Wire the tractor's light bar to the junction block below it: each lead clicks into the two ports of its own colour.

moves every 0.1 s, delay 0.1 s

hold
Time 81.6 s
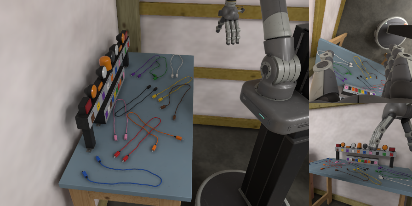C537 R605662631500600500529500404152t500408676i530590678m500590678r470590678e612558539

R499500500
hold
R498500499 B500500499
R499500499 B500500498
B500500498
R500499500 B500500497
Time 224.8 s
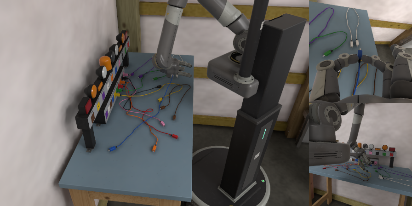C537 R526708603526563573597485479007t500482658i530594677m500512660r470595676e540575578

R460494481500478501500t500505498i500500499m500491495e498499490
R455493480500475501500t500506497m500490494e498498489
R454493479500474501500t500507496m500488493e499498491
R452493478500473501500t500508496m500487492e501498495
R452493478500473502500t500509495m500485491e502499499
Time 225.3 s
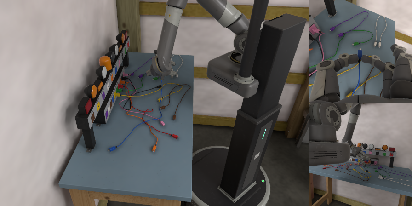C537 R500704592490563577596485525007t500482658i530594676m500512660r470595676e539574573

R453492478500473502500t500510495m500484490e502498503
R453493477500472501500e502499506
R454497476499472501500e501501509
R457502473499472502500e499505511
R462508469499472502500e495511512
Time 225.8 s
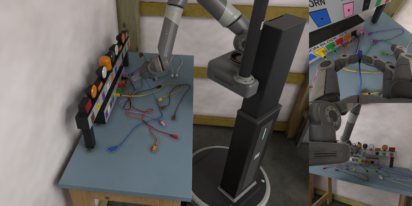C537 R474702577452563561571487569006t500483658i530594676m500512660r470595676e539575576

R469516465499472501500e491517512
R475523463499474501500e487522511
R481528463498476501500
R484531465498478501500
R485528472498481502500
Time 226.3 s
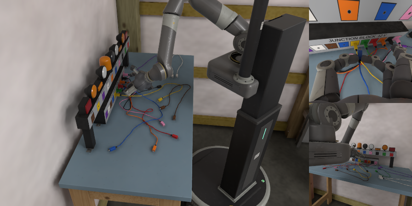C537 R459715556429563532532488594006t500483658i530594676m500512660r470595676e532587581

R485524481498484502500
R486517492498487501500
R489510499498492500500
R494505501499496500500
R497502501
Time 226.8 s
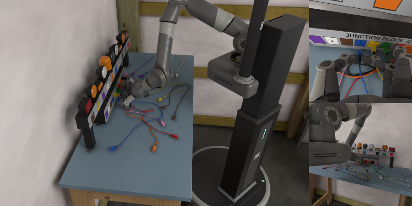C537 R453723551423562516514491599006t500483658i530594676m500512660r470596675e529596585

hold
hold
hold
R500500500500499500500
hold
R499500500
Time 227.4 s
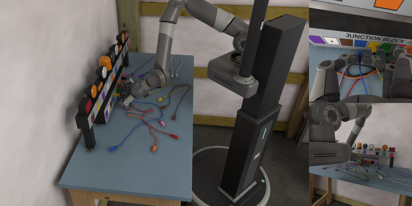C537 R452723551423562516513491599006t500483658i530594676m500512660r470596675e529596586

R496500500500500501500
R493500500501501501500
R491500500501502501500
R490499500501502503500
R491499501502500505500
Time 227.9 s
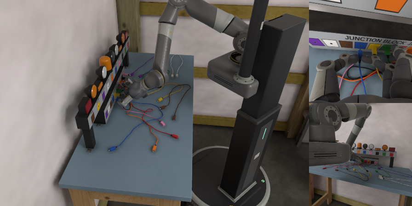C537 R449723551423561518516491598006t500483658i530594676m500512660r470596675e527598584

R494500501502500507500
R496500501502499508500
R496500501502499506500
R496500501501499503500
R497499500
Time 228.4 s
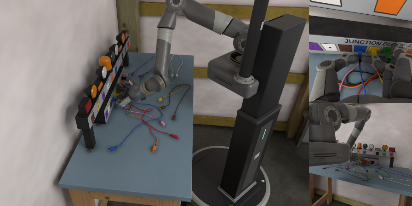C537 R448723551417552521518490598006t500483658i530594676m500512660r470597675e525603584

hold
hold
R495499500501500501500t500513492m500479487
R494499501500501501500t500514492m500478486
R493500501500501501500
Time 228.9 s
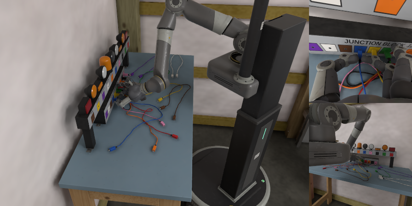C537 R447723551417551522519490598006t500483658i530594676m500512660r470597675e525603584

R493500501501501500500
hold
R494500501
R495500501500499501500
hold
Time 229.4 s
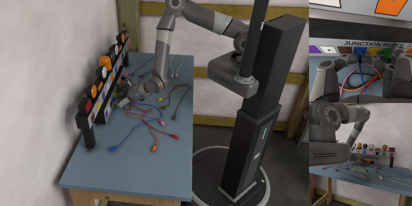C537 R446723551418552524522490597006t500483658i530594676m500513660r470597675e524604583

hold
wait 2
R498500500r500498501
R500500499t500508495i500509496m500485491r500507497
R500500499499499500500t500500498i500520489m500498497r500520489
R500500499500498500500t500495500i500528482m500506499r500521487
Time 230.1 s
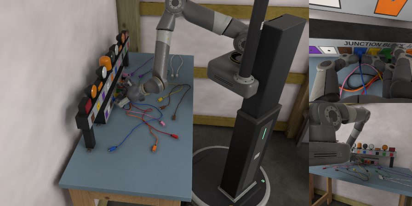C537 R446723551417551524522490597006t500483658i530598674m500513660r470600674e524604583

R503501500503496498500t500494501i500520486m500507500r500522484
R507503501505495495500t500494501i500513490m500507500r500517485
R508504503507495494500t500497500r500518484
R507503503507495495500t500499500m500501500r500516484
R504502501504497496500r500513487
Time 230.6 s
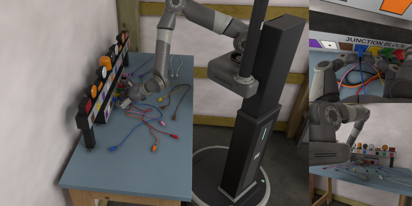C537 R448725552419555522514482597019t500478658i530624658m500521660r470624658e525601581

R502500500501499498500r500504495
Rr500499501
Rr500494506
R500500500t500504500m500496500
R499501499t500505500m500495500
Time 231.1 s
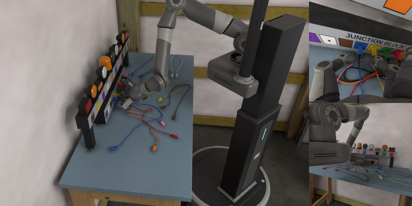C537 R449725552420556521511480597019t500478658i530624657m500520660r470627654e525600581

R499502499
Rt500504500m500495500
Rt500503500m500495500
R500500500t500503500m500495500
Rt500504500m500495500
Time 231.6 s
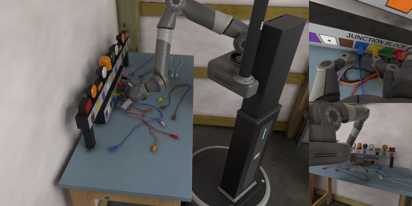C537 R449725551420556521511480597006t500483658i530624657m500513660r470625657e525601581

Rt500501499m500496498r500499501
Rt500507496i500495504m500487493r500496503
R498500501t500512492i500493506m500479487r500493506
R496499502t500514491i500492506m500477485r500493506
R493498503500501500500i500492506r500492506
R490498504i500492506r500492506
